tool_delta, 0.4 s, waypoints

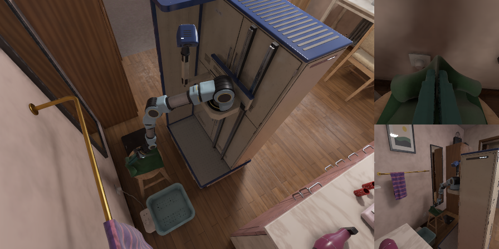R -406 1364 499, -70 59 -40, -48 3 88, 5. Camera 1899, 2 85 53, 100 -2 0

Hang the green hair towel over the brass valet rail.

R619448410498499500495
